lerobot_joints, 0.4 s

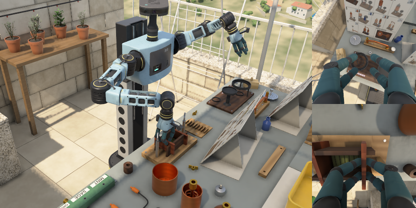R joints 78 77 -80 111 -94 90 -56, 425 -355 93, -1 -2 -100, 0 -100 2, 3, tips 19 -10 130, 19 10 130, -19 9 130, -19 -10 130. L joints 114 85 -79 123 -99 100 -39, 440 387 323, 51 21 -83, 31 -95 -5, 28, tips 19 22 131, 19 -22 131, -19 -22 131, -19 22 131. Torso joints 607. Base. Camera 1090 -1294 1008, -52 67 -53, 78 62 3
{"right_j1.pos": 77.5, "right_j2.pos": 77.3, "right_j3.pos": -80.0, "right_j4.pos": 111.3, "right_j5.pos": -93.9, "right_j6.pos": 89.7, "right_j7.pos": -56.4, "right_grip.pos": 3, "right_thumb_x.pos": 18.9, "right_thumb_y.pos": -10.1, "right_thumb_z.pos": 129.6, "right_index_x.pos": 18.6, "right_index_y.pos": 9.5, "right_index_z.pos": 130.0, "right_middle_x.pos": -18.6, "right_middle_y.pos": 9.2, "right_middle_z.pos": 130.2, "right_ring_x.pos": -18.6, "right_ring_y.pos": -10.4, "right_ring_z.pos": 130.0, "left_j1.pos": 113.6, "left_j2.pos": 85.2, "left_j3.pos": -79.3, "left_j4.pos": 123.5, "left_j5.pos": -98.7, "left_j6.pos": 99.9, "left_j7.pos": -39.3, "left_grip.pos": 25, "left_thumb_x.pos": 18.6, "left_thumb_y.pos": 21.8, "left_thumb_z.pos": 130.9, "left_index_x.pos": 18.6, "left_index_y.pos": -22.0, "left_index_z.pos": 131.1, "left_middle_x.pos": -18.6, "left_middle_y.pos": -22.0, "left_middle_z.pos": 131.1, "left_ring_x.pos": -18.6, "left_ring_y.pos": 22.0, "left_ring_z.pos": 131.1, "t1.pos": 606.8, "forward.pos": 0.0, "left.pos": 0.0, "turn_left.pos": 0.0}

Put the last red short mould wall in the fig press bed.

{"right_j1.pos": 76.3, "right_j2.pos": 77.4, "right_j3.pos": -80.7, "right_j4.pos": 111.4, "right_j5.pos": -94.9, "right_j6.pos": 88.0, "right_j7.pos": -56.3, "right_grip.pos": 0, "right_thumb_x.pos": 18.9, "right_thumb_y.pos": 8.9, "right_thumb_z.pos": 119.9, "right_index_x.pos": 18.6, "right_index_y.pos": -21.4, "right_index_z.pos": 110.0, "right_middle_x.pos": -18.6, "right_middle_y.pos": -21.7, "right_middle_z.pos": 109.2, "right_ring_x.pos": -18.6, "right_ring_y.pos": 20.6, "right_ring_z.pos": 110.0, "left_j1.pos": 113.6, "left_j2.pos": 85.3, "left_j3.pos": -79.3, "left_j4.pos": 123.5, "left_j5.pos": -98.7, "left_j6.pos": 99.9, "left_j7.pos": -39.3, "left_grip.pos": 25, "left_thumb_x.pos": 18.6, "left_thumb_y.pos": 22.5, "left_thumb_z.pos": 131.0, "left_index_x.pos": 18.6, "left_index_y.pos": -21.7, "left_index_z.pos": 130.6, "left_middle_x.pos": -18.6, "left_middle_y.pos": -21.7, "left_middle_z.pos": 130.6, "left_ring_x.pos": -18.6, "left_ring_y.pos": 21.7, "left_ring_z.pos": 130.6, "t1.pos": 606.8, "forward.pos": 0.1, "left.pos": -0.1, "turn_left.pos": 0.0}
